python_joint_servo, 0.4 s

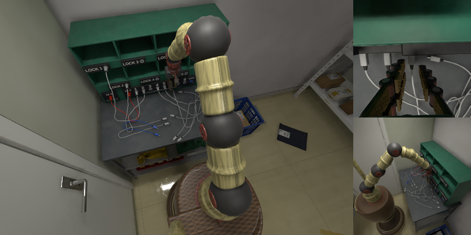R joints -1 45 -7 98 1 34 1, 724 20 906, 15 1 -99, 1 -100 -1, 25. Torso joints 219. Base. Camera 46 175 1694, 48 -13 -87, -26 -97 0
arm.servo_j([-0.025, 0.793, -0.126, 1.719, 0.009, 0.594, 0.011])
arm.gripper.move(0.025)
torso.move(0.219)
base.move(0.000, 0.000, 0.000)

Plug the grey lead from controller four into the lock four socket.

arm.servo_j([0.002, 0.747, -0.117, 1.753, 0.024, 0.592, -0.311])
